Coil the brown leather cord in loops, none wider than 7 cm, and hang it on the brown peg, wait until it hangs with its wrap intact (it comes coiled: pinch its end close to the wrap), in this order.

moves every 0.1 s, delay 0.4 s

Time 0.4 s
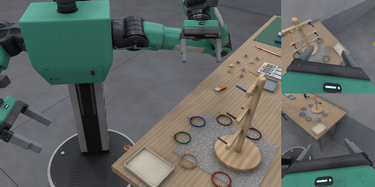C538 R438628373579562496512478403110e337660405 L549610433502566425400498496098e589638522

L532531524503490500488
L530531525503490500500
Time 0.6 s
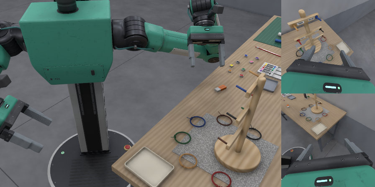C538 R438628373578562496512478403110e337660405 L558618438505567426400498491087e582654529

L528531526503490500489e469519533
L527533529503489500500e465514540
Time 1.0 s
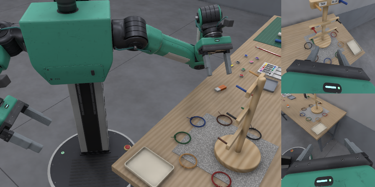C538 R438628373579562496512478403110e337660405 L572632447516570430403498476063e570669540

L516537529503489500489
L510540526503490500500
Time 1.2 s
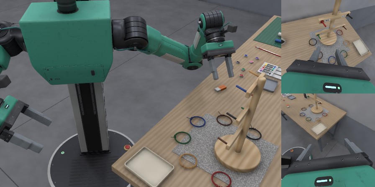C538 R438628373579562496512478403110e337660405 L579640453521571433405498468052e562672549

L504544520502492500500
L497544511501494499500
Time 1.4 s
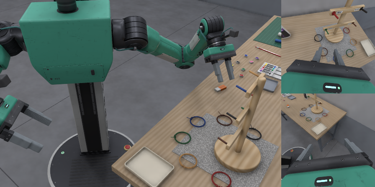C538 R438628373579562496512478403110e337660405 L583645458525572435407498462040e557674552

L490542502
L486536496
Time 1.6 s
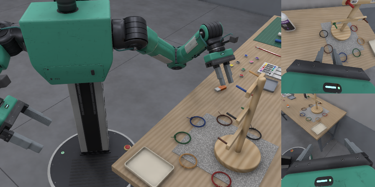C538 R438628373579562496512478403110e337660405 L586656465531574440411499454029e543681560

L485526493
L489515494
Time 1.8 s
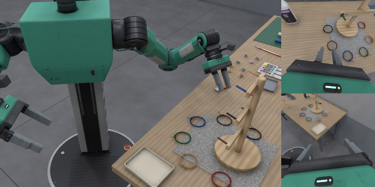C538 R438628373578562496512478403110e337660405 L587664468533574442413499450029e538683561

L495505498
hold
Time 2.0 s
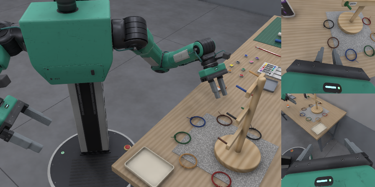C538 R438628373579562496512478403110e337660405 L584675467535574442414500449029e525689563

hold
hold
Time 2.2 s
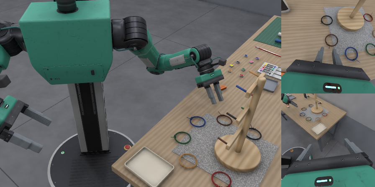C538 R438628373579562496512478403110e337660405 L581679465535574442414500449029e522691563

hold
hold
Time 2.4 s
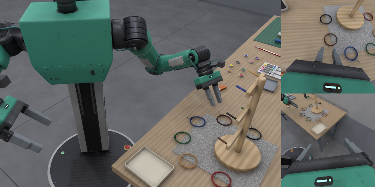C538 R438628373579562496512478403110e337660405 L581679465535574442414500449029e521691563

L499498502
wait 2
L500500500
L503506495
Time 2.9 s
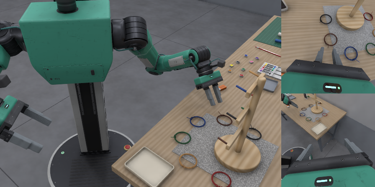C538 R438628373579562496512478403110e337660405 L581679465534574442414500449029e521691563

L505512489500499500500
L506515488
L505514490
